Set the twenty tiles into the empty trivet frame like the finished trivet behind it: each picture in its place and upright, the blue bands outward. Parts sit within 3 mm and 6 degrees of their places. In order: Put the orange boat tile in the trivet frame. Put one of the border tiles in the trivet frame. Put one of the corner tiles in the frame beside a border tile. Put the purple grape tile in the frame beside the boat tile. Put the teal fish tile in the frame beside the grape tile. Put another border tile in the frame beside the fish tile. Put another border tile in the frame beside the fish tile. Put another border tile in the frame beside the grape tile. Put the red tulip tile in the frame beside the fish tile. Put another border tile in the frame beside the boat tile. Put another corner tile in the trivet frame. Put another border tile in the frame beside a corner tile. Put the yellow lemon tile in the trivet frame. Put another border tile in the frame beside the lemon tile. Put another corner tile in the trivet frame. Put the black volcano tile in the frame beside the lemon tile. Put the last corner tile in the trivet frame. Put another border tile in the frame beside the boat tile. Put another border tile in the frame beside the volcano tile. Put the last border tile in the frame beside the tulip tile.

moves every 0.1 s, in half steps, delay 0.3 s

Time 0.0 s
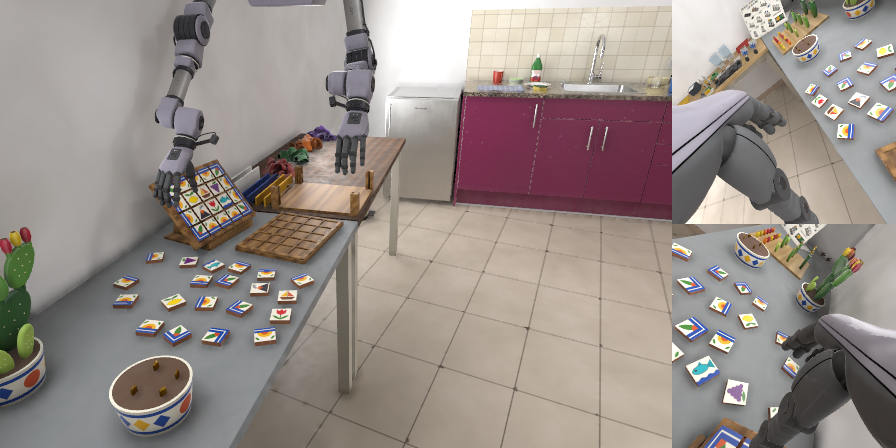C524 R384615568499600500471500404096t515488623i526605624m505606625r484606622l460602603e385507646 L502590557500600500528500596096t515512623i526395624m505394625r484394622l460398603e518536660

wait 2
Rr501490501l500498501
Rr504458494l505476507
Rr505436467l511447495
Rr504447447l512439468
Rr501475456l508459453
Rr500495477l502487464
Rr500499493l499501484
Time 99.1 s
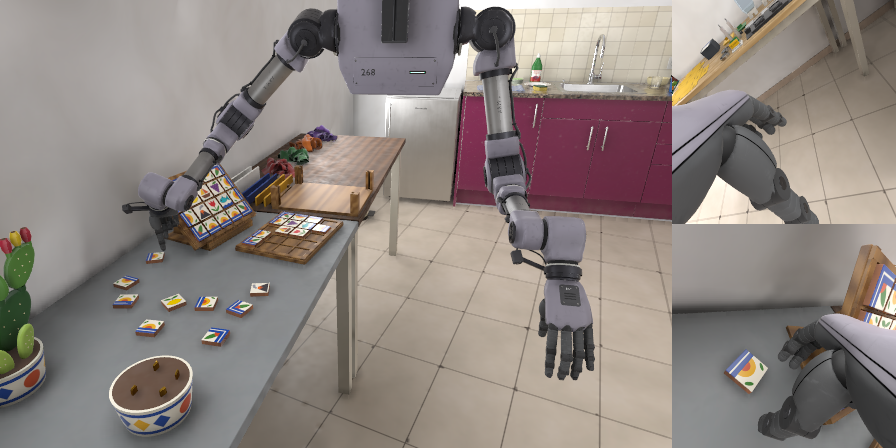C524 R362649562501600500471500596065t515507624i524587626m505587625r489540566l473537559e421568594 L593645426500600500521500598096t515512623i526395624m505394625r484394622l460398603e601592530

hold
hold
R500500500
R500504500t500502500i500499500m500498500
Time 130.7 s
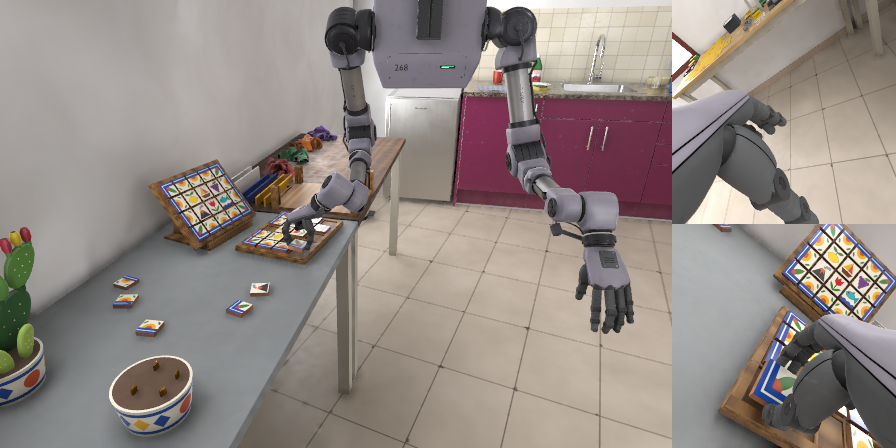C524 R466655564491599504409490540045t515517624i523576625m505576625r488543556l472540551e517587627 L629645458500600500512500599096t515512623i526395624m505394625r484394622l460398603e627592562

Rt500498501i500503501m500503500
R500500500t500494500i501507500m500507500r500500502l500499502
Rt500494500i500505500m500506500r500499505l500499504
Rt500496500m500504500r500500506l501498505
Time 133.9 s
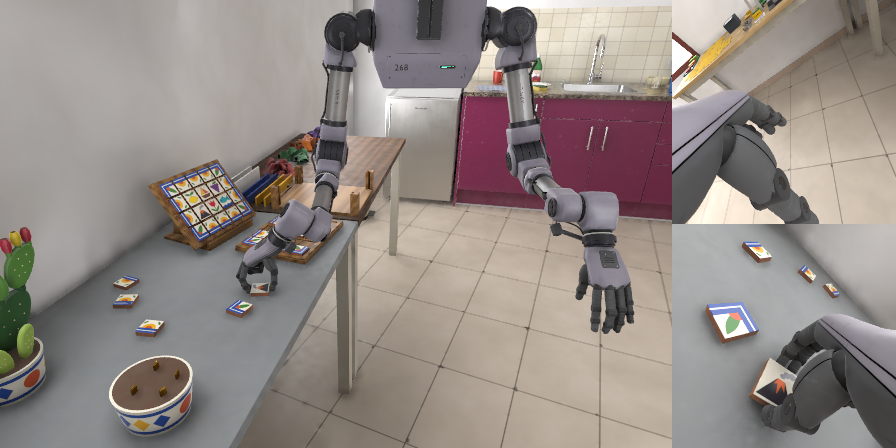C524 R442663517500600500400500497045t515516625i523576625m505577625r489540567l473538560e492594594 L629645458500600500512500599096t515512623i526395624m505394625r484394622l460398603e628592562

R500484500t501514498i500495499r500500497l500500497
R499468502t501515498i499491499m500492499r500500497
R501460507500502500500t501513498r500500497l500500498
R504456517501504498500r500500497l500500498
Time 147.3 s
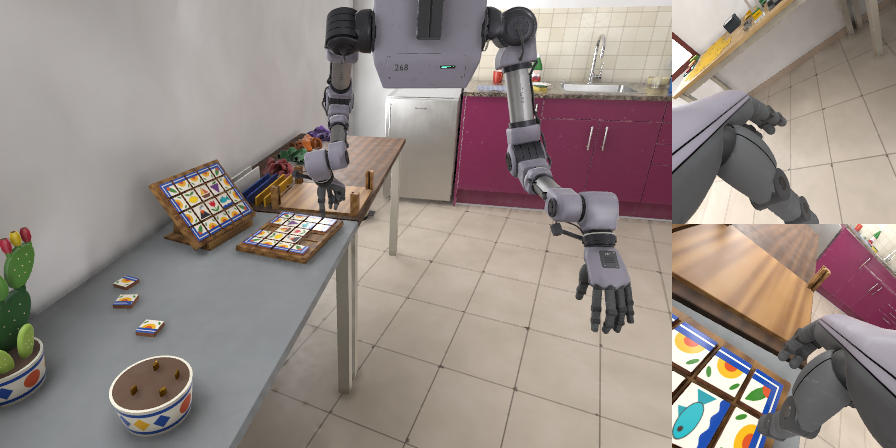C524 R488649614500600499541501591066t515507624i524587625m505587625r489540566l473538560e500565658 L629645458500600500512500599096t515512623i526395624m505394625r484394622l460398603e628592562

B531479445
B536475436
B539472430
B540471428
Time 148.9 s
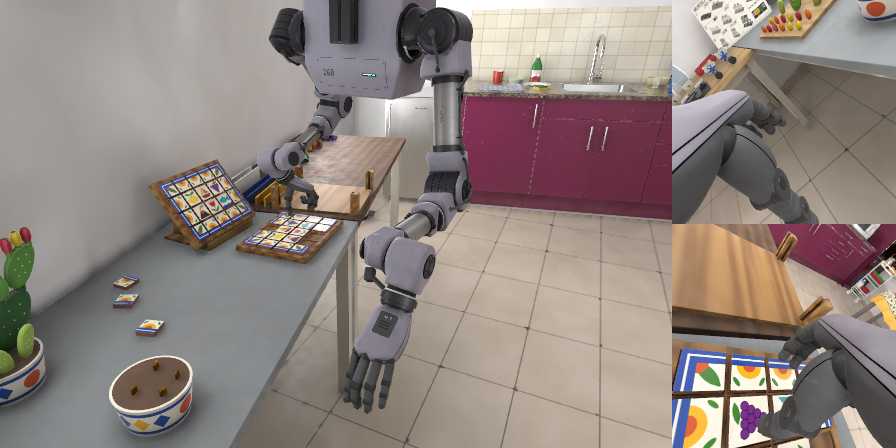C524 R465649617500600499581501558066t515506624i524587625m505587625r489540566l473538560e497565649 L508645411500600500560500580096t515512623i526395624m505394625r484394622l460398603e558592501

hold
R486498490500510500500
R468496476502520500500
R441496460500534500500
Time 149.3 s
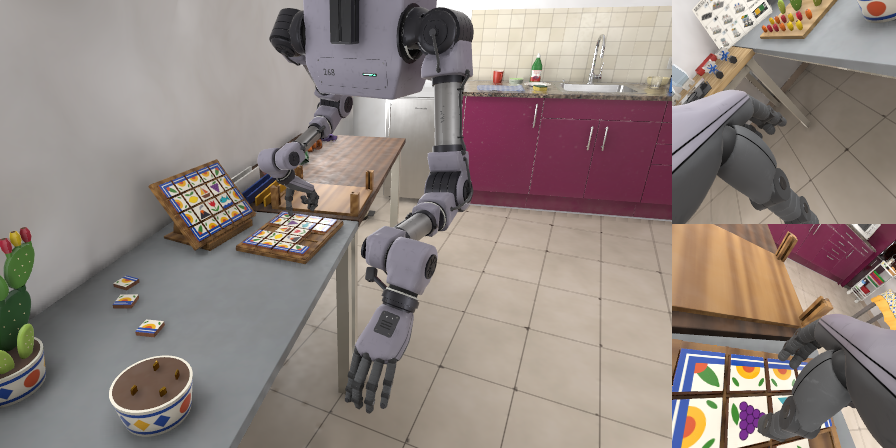C524 R465649617500600499581501558066t515506624i524587625m505587625r489540566l473538560e497565649 L508645411500600500560500580096t515512623i526395624m505394625r484394622l460398603e559592502

R423496443498548500500
R407492433500558498500
R400494424500566498500
R395496421498568498500
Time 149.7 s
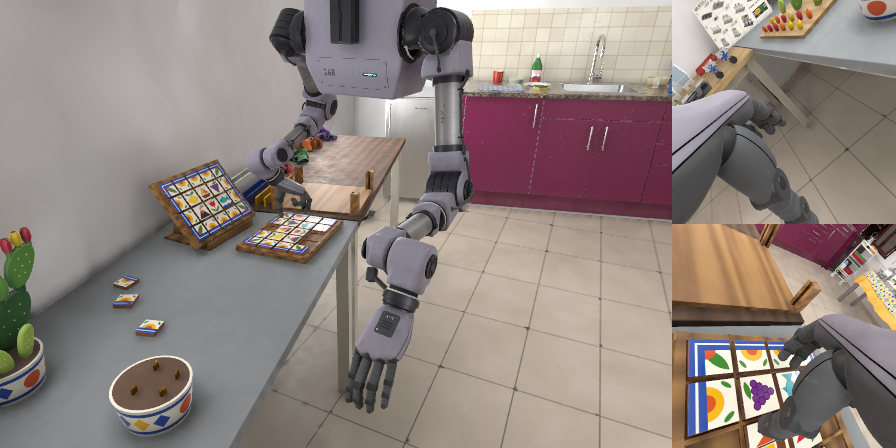C524 R456648611499600500591501541066t515506624i524587625m505587625r489540566l473538560e484567653 L508645410500600500560500580096t515512623i526395624m505394625r484394622l460398603e559592502

R395496421498568498500
R393498421498568500500
R391500419498570500500
R393500421498570500500
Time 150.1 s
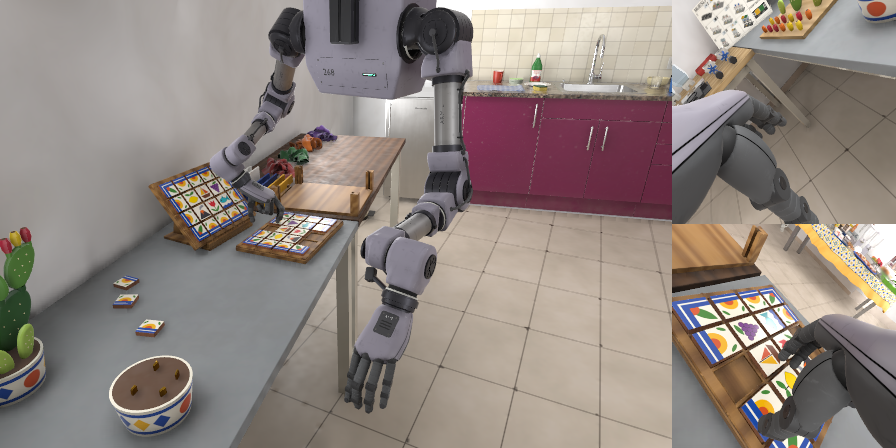C524 R434647595500600501600500494066t515506624i524587625m505587625r489540566l473538560e448564655 L508645411500600500560500580096t515512623i526395624m505394625r484394622l460398603e559592502

R395500423498568500500
R393500421498568502500
R393500419498570502500
R395502421498570502500
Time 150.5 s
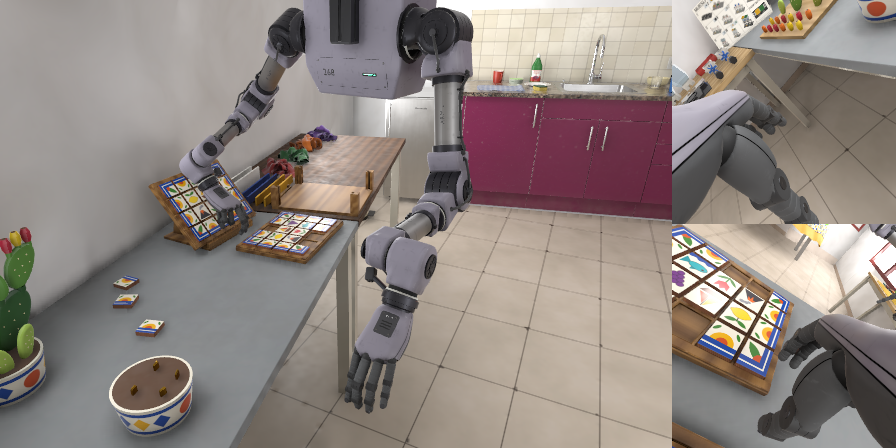C524 R411647577501600501583500445066t515506624i524587625m505587625r489540566l473538560e431563648 L508645411500600500560500580096t515512623i526395624m505394625r484394622l460398603e559592502

R395502423498568502500
R393502421498568502500
R393502419500568502500
R393504419500570502500
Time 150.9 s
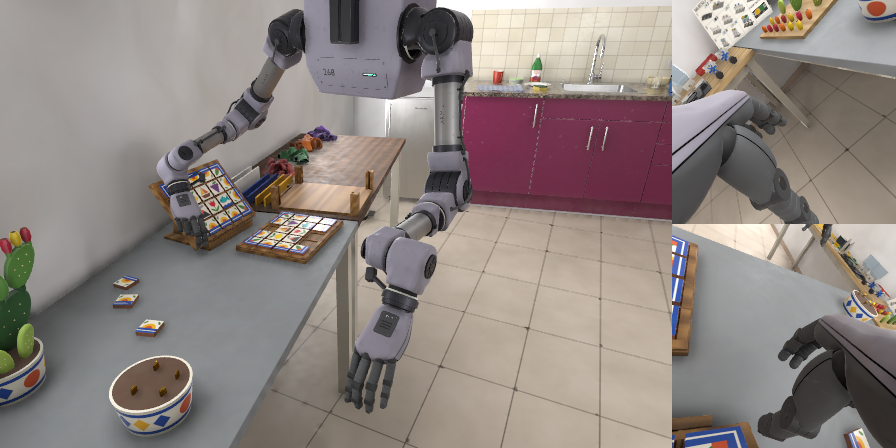C524 R388647560501600500545500411066t515506624i524587625m505587625r489540566l473538560e426570637 L508645411500600500560500580096t515512623i526395624m505394625r484394622l460398603e559592502

R397506422501568504500
R406514429501562504500
R416520436501554504500
R439522455501538504500
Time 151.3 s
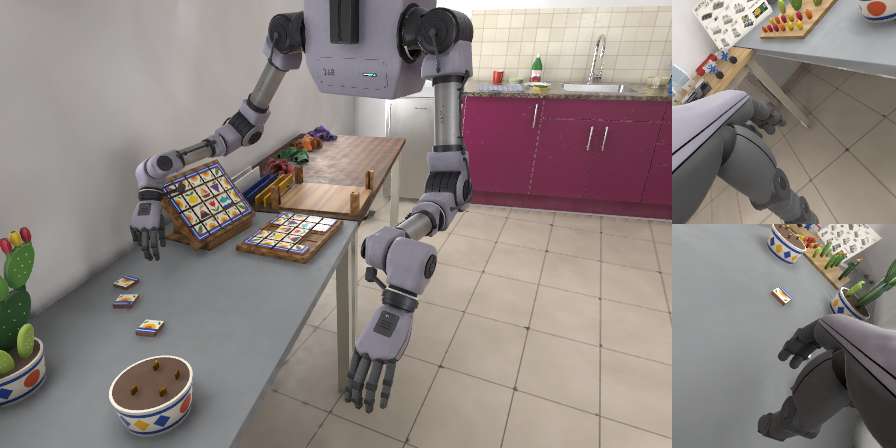C524 R365647543502600500495500400066t515506624i524587625m505587625r489540566l473538560e424578619 L508645410500600500560500580096t515512623i526395624m505394625r484394622l460398603e559592502

R459522470500526502500
R482514487500514502500
hold
R502502500
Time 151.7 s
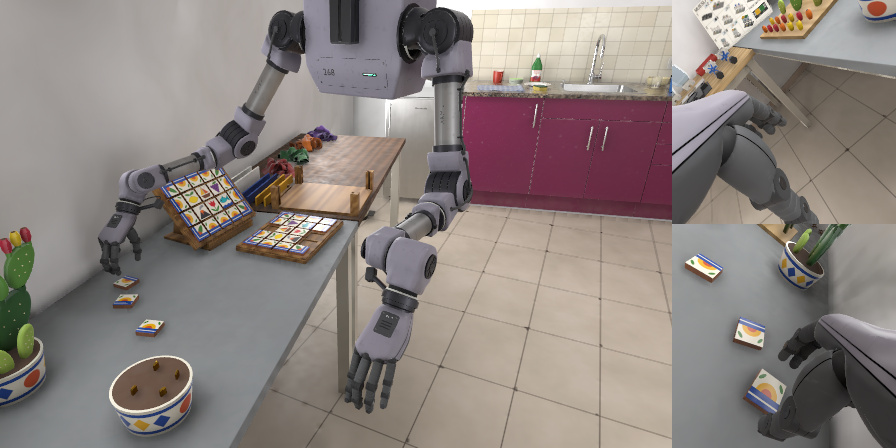C524 R348651531501600500461500408066t515506624i524587625m505587625r489540566l473538560e422582598 L508645410500600500560500580096t515512623i526395624m505394625r484394622l460398603e559592502

hold
hold
hold
R500530500t500503500i500497500m500497500
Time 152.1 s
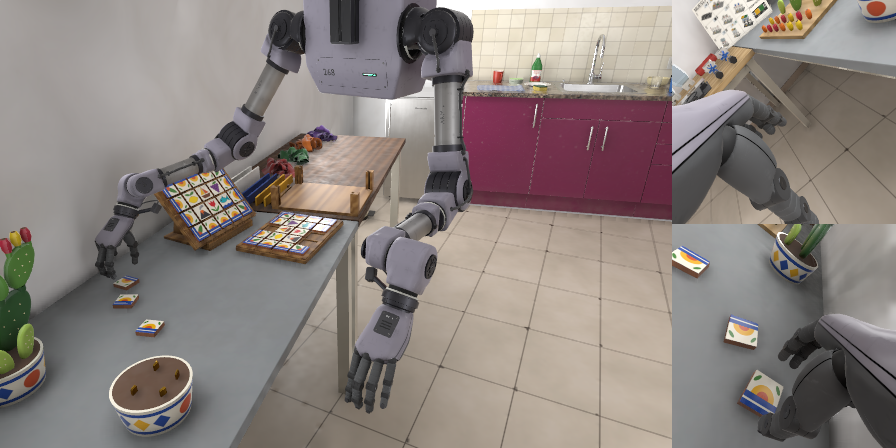C524 R347652530500600500457500410066t515506624i524587625m505587625r489540566l473538560e422582594 L508645411500600500560500580096t515512623i526395624m505394625r484394622l460398603e559592502

R500556498502500502500t500504500m500498500l500500499
R500550498t500501500i500498500m500499500l500499500
R500528500t500503500i500497500m500497500
R500514502t500505500i499494500m500493500
R500506500t500509500i499490500m500490500
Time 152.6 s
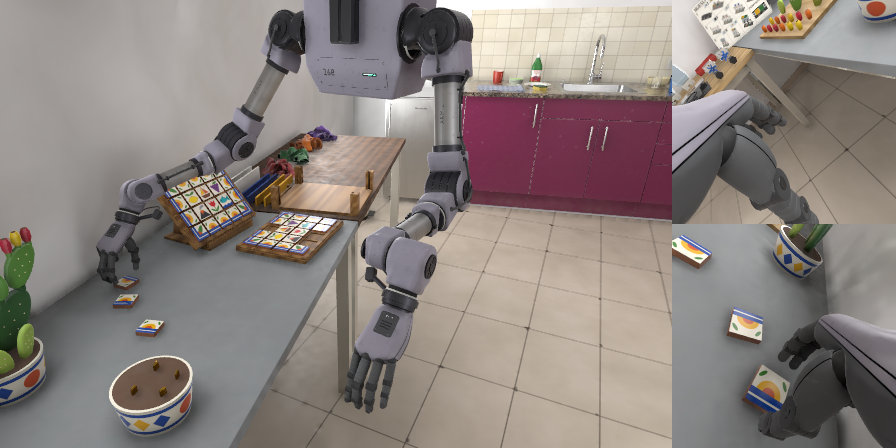C524 R347658530500600500457500410062t515508624i524585625m505586625r489540566l473538559e422582590 L508645411500600500560500580096t515512623i526395624m505394625r484394622l460398603e559592502

Rt500511500i499489500m500489500l500501500
R498500500t500511500i499489500m500489500
Rt500499500i500499500m500499500
Rt501506499i500499499m500499499r500500499l500500499
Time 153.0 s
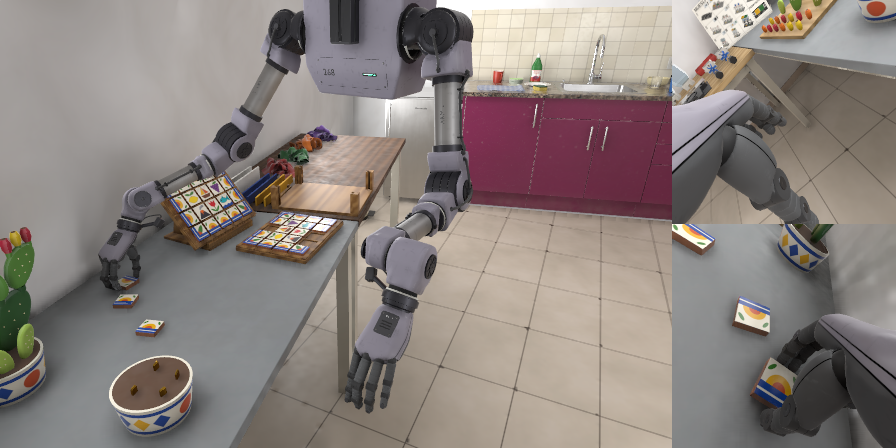C524 R347663530500600501457500410051t515513625i523579625m505579625r489540566l473537560e421582587 L508645411500600500560500580096t515512623i526395624m505394625r484394622l460398603e559592502

Rt501512498i500497499m500497498r500500497l500500497
Rt501516497i500494499m500495498
R500492500m500494498r500500497
R500476500498500498500t501515498i499491499m500492499r500500497l500500498
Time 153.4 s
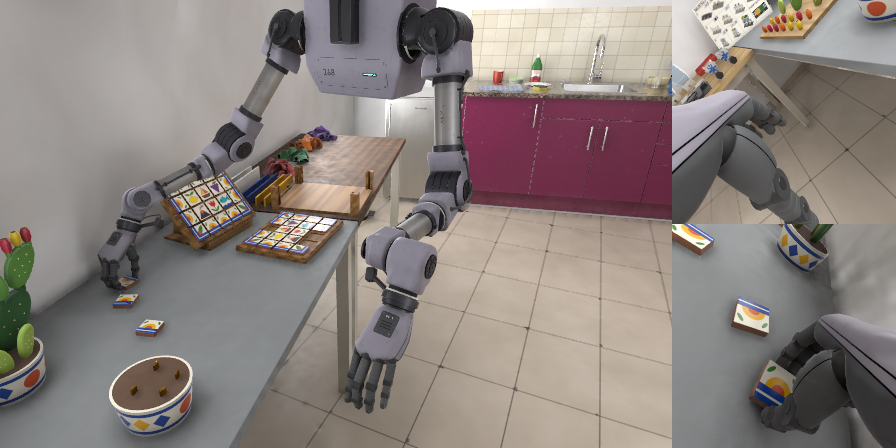C524 R347663530499600501457500410046t515515625i523575625m505575626r489540566l473538559e421582587 L508645411500600500560500580096t515512623i526395624m505394625r484394622l460398603e559592502

R504464501498498498500t501514498m500491498l500500498
R509460507500496500500r500500497l500500498
R523456517500488500500m500492498r500501497l500500498
R541448530500480500500
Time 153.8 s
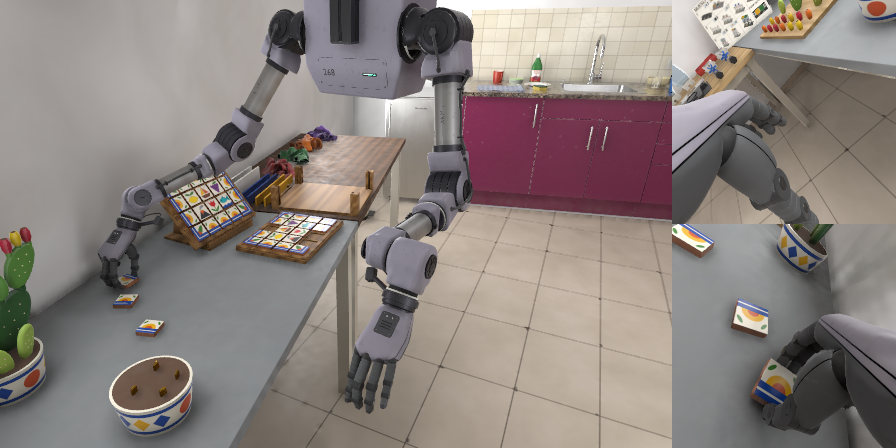C524 R347660530500600500457500410043t515518624i523576625m505576625r489540562l473538556e421582589 L508645410500600500560500580096t515512623i526395624m505394625r484394622l460398603e559592502

R564454547500470500500m500493498r500501497l500501498
R584476562500460498500
R598492572500454498500
R599498578500452498500r500501499l500501498
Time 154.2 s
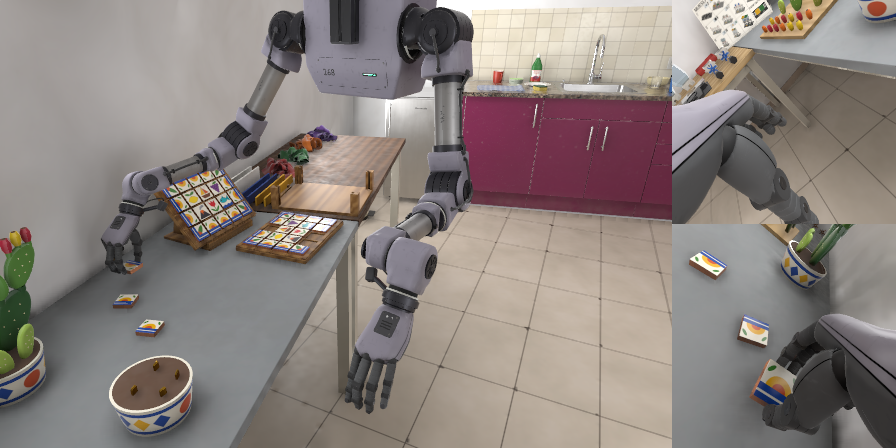C524 R352650534499600500465500406043t515517624i523575625m505575625r488541559l473538554e424583601 L508645410500600500560500580096t515512623i526395624m505394625r484394622l460398603e559592502

R595500581500454498500
R591502583500458498500
R589502584500458498500
R588502586499458496500
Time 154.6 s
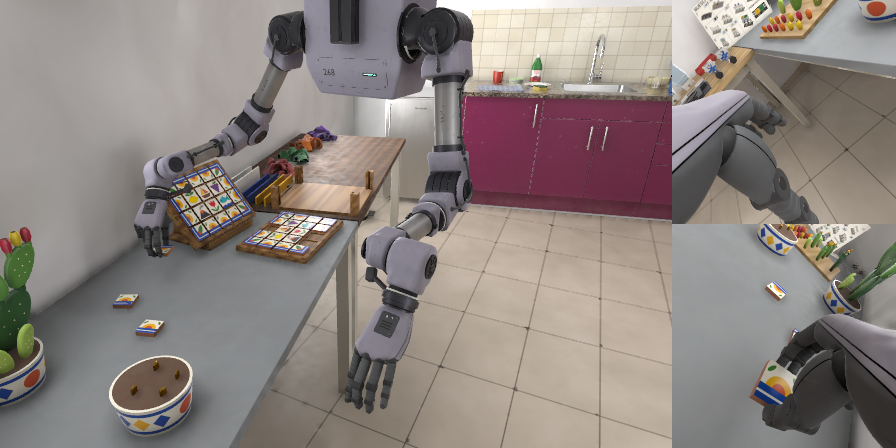C524 R372647549499600500497500400043t515517624i523575625m505575625r488542556l473539552e428578626 L508645411500600500560500580096t515512623i526395624m505394625r484394622l460398603e559592502

R588500590500458498500
R586500588500458498500
R590502588500456498500
R589502582500454498500
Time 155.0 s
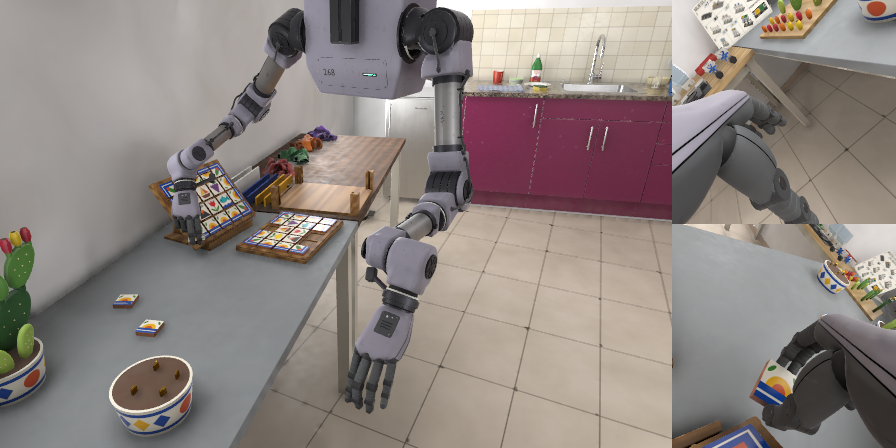C524 R392647567499600500529500404043t515517624i523575625m505575625r488543556l472539551e428563646 L508645411500600500560500580096t515512623i526395624m505394625r484394622l460398603e559592502

R593504583500450498500
R595506579500448498500
R594508573500448500500
R588512564500450500500
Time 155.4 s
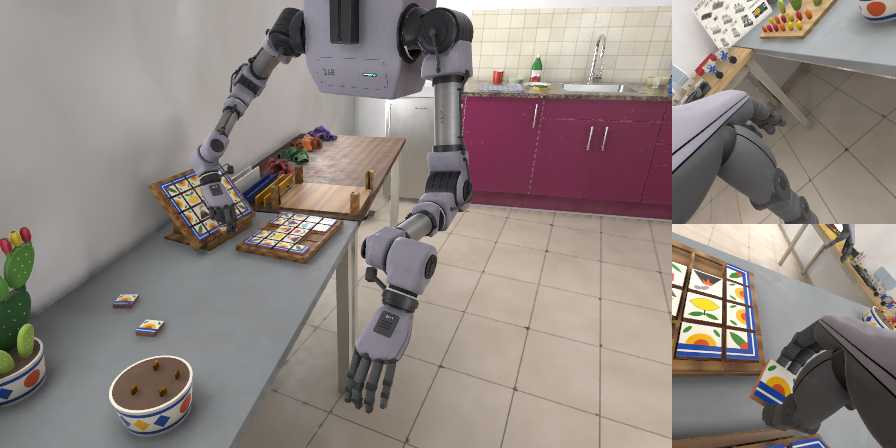C524 R411647585499600500558500419043t515517624i523575625m505575625r488543556l472539551e424546657 L508645411500600500560500580096t515512623i526395624m505394625r484394622l460398603e559592502

R570514550502460498500
R548516535502472498500
R528512522500482500500
R511506508
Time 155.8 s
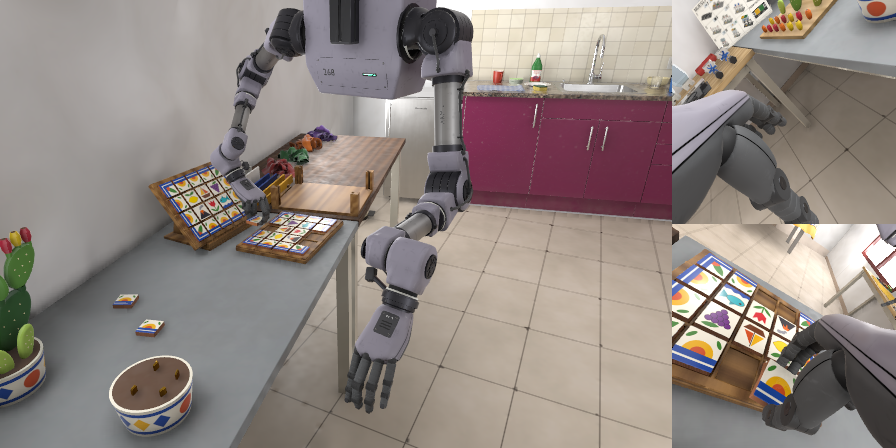C524 R432649601499600499585500447043t515517624i523575625m505575625r488543556l472539551e430541663 L508645411500600500560500580096t515512623i526395624m505394625r484394622l460398603e559592502

R502500502502498500500
hold
hold
R496514503496500488500t501508499i500496499m500496499
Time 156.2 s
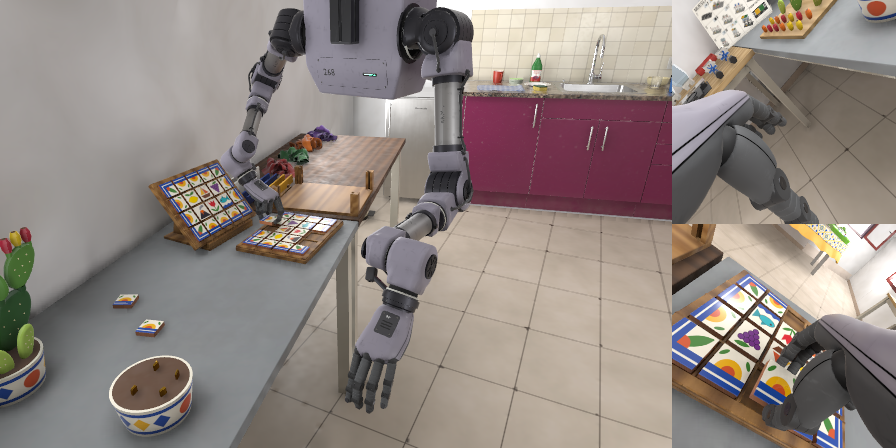C524 R439651606500600499591500459043t515517624i523575625m505575625r488543556l472539551e438545665 L508645411500600500560500580096t515512623i526395624m505394625r484394622l460398603e559592502

R494526503491502477500t501500500i500499500m500499500
R496524499491502483500t500499500i500501500m500501500
R500516498
R502510500m500501500
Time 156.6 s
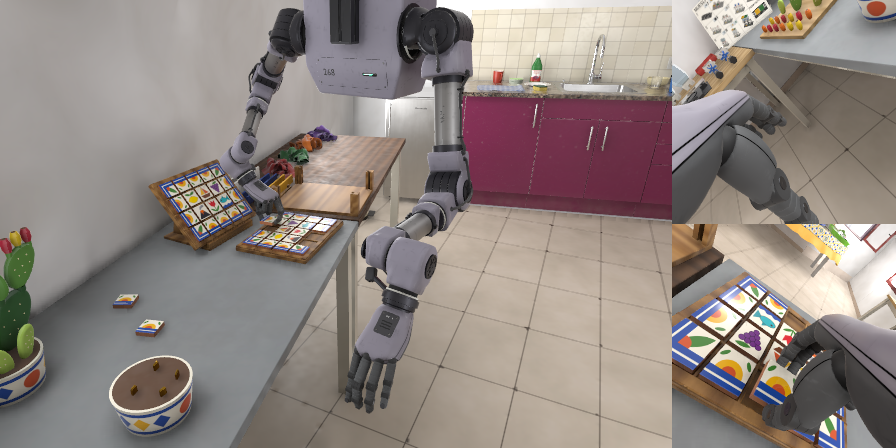C524 R439652607503600499591496460043t515517624i523575625m505575625r488543556l472539551e438547664 L508645411500600500560500580096t515512623i526395624m505394625r484394622l460398603e559592502

Rt499500500i500501500m500501500
R498502500t500496500i500505500m500504500
Rt500493500i501508500m500506500r500499504l500499503
Ri501506500r500499505l500499504
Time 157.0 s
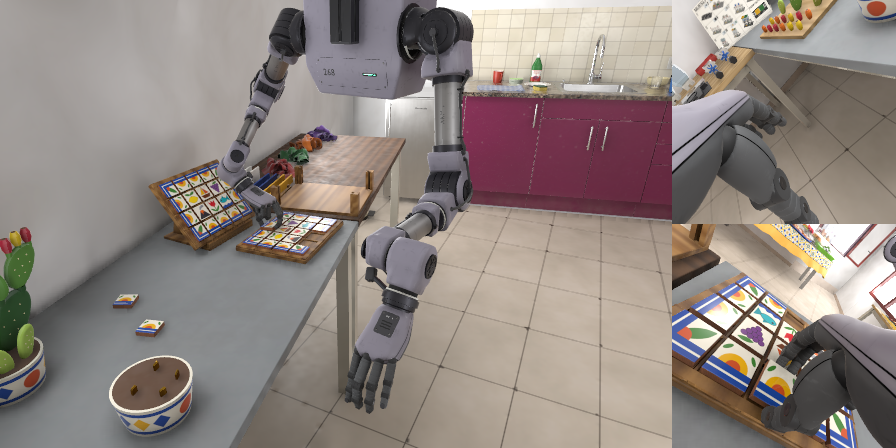C524 R439656606511599495591488459047t515515625i523576625m505576625r488543556l472539551e440553661 L508645411500600500560500580096t515512623i526395624m505394625r484394622l460398603e559592502

Rt500493500r500499505l500499505
Rr500499505l500499505
R500498500t500501500m500501500r500499505l500499504
R500486502506500511500r500499504l500499503
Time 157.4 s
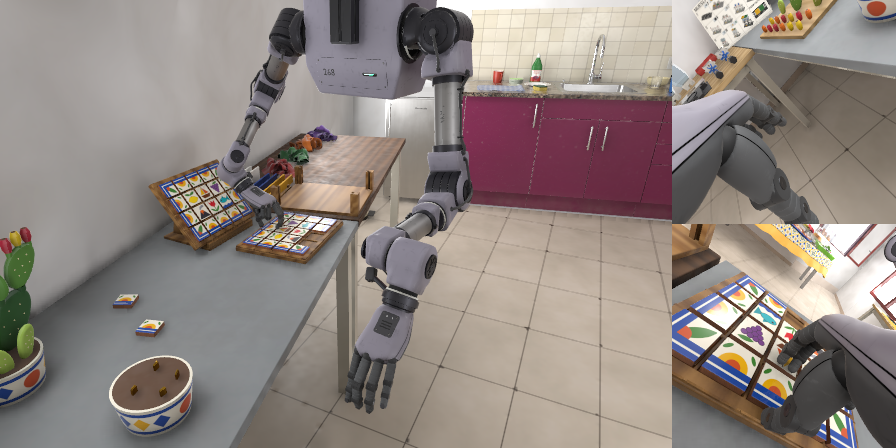C524 R439656606511599495591488459056t515512624i524583626m505582625r488542559l473539553e440553661 L508645411500600500560500580096t515512623i526395624m505394625r484394622l460398603e559592502

R502470500511500521500t501500500i500502500m500503500l500500502
R496464488509502517500t500498500i500504500m500504500
R484466476501508506500
R463474453498516500500
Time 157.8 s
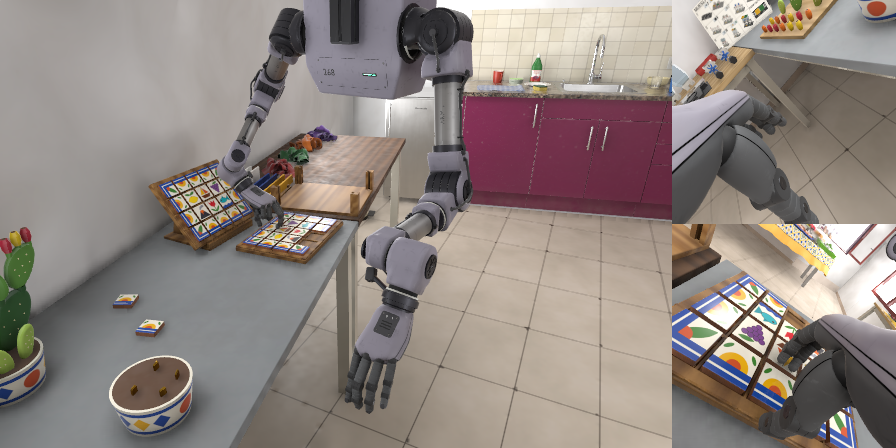C524 R439655606507600497591492459059t515509624i524583625m505583625r489540565l473537558e440551662 L508645410500600500560500580096t515512623i526395624m505394625r484394622l460398603e559592502

R444482434500522500500t500499500
R431490415500528500500
R421496405500532500500
R418500401500534500500
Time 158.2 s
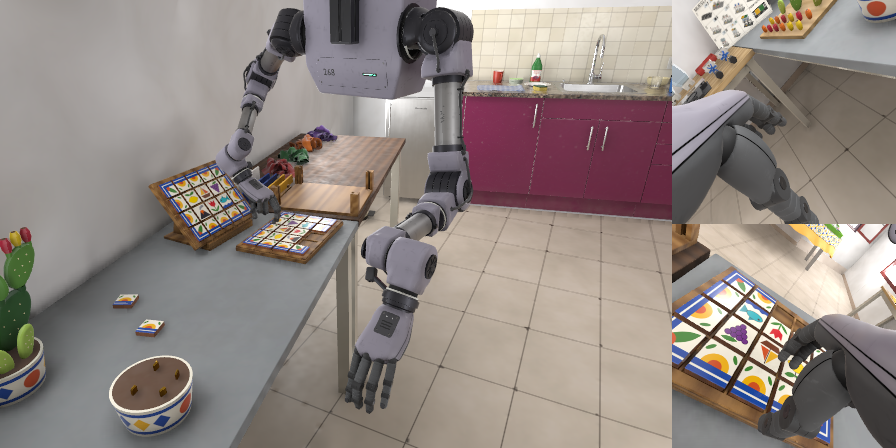C524 R434648601500600500588500453065t515507625i524587626m505587625r489540566l473538560e433544663 L508645411500600500560500580096t515512623i526395624m505394625r484394622l460398603e559592502

R418500399500534500500
R418500401500534502500
R418500401500534502500
R418502401498534502500
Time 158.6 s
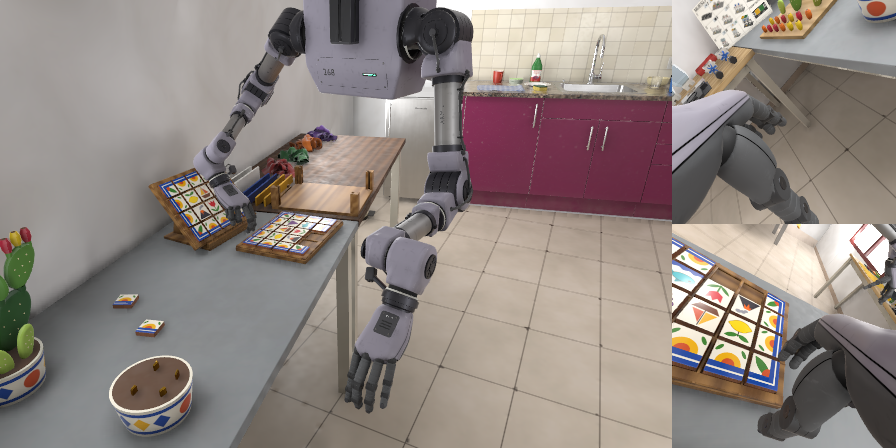C524 R418647581501600500575500434065t515507625i524587625m505587625r489540566l473538560e431557654 L508645411500600500560500580096t515512623i526395624m505394625r484394622l460398603e559592502

R418500401498534502500
R419500403500534502500
R416500399500534502500
R418502401500534502500
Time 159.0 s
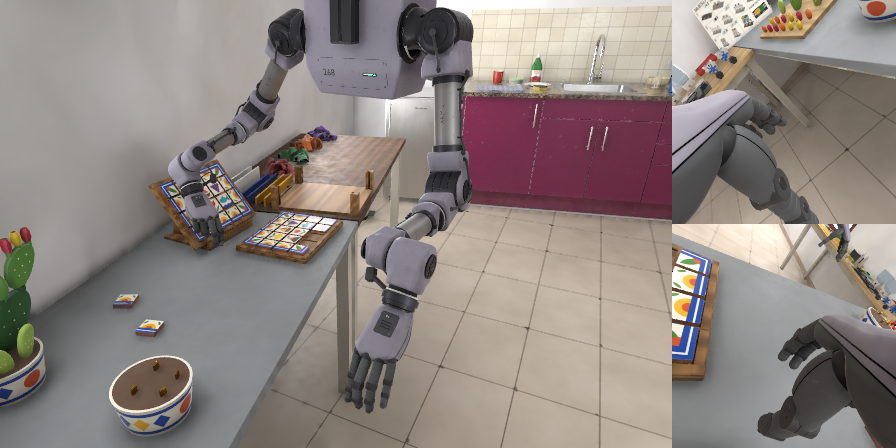C524 R400647559501600500556500417065t515507625i524587625m505587625r489540566l473538560e432573637 L508645411500600500560500580096t515512623i526395624m505394625r484394622l460398603e559592502

R416502401500534502500
R419504403500534502500
R419508403500534502500
R424516412501530504500
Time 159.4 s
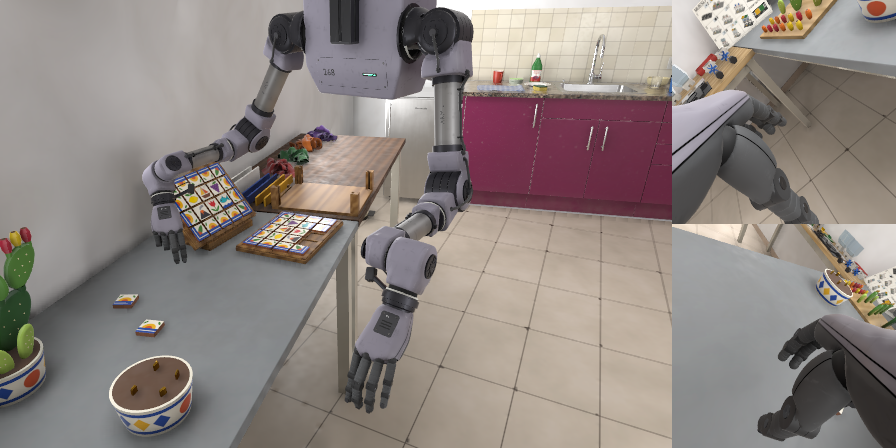C524 R381647537501600500532500405065t515507625i524587625m505587625r489540566l473538560e429583612 L508645411500600500560500580096t515512623i526395624m505394625r484394622l460398603e559592502

R432522421501528504500
R451522445501520504500
R468520464501514504500
R484516486
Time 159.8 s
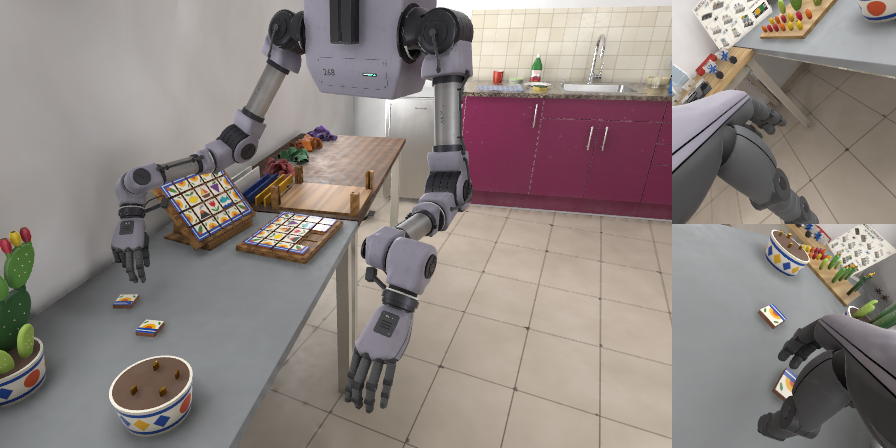C524 R364649516502600500508500400065t515507625i524587625m505587625r489540566l473538560e423582585 L508645411500600500560500580096t515512623i526395624m505394625r484394622l460398603e559592502

hold
hold
hold
hold
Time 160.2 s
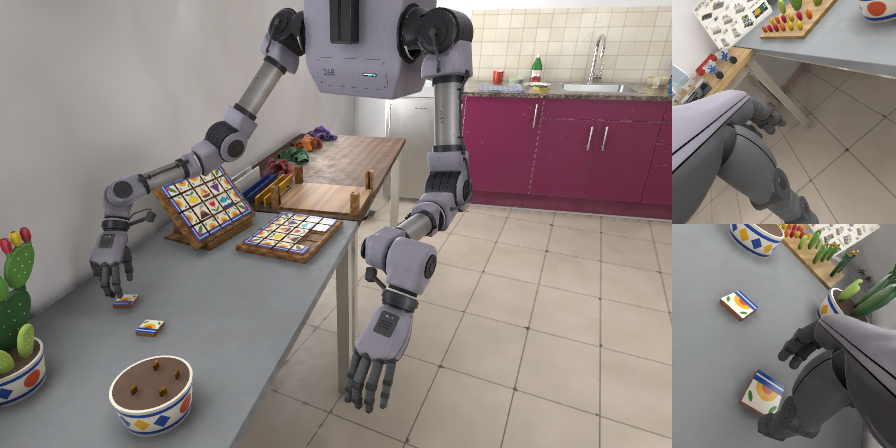C524 R356653507501600500497500400065t515507625i524587625m505587625r489540566l473538560e418577571 L508645411500600500560500580096t515512623i526395624m505394625r484394622l460398603e559592502

R500526500t500501500i500499500m500499500
R500550498t500504500i500496500m500496500
R502546498t500505500i500495500m500495500
R500526498498500500500t500506500i499494500m500495500
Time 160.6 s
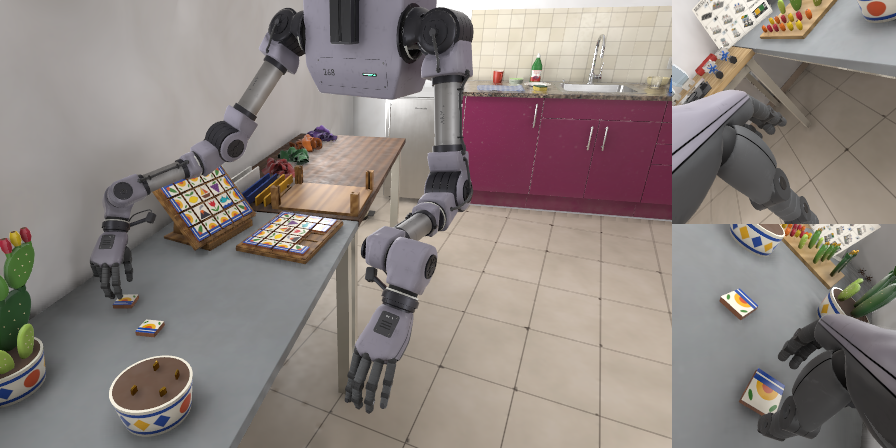C524 R356653507500600500497500400065t515507625i524587625m505587625r489540566l473538560e418577571 L508645411500600500560500580096t515512623i526395624m505394625r484394622l460398603e559592502

R500514500t500507500i499493500m500493500
R500508502t500509500i499491500m500491500
Rt500511500i499490500m500489500
Rt500509500i499495500m500495500
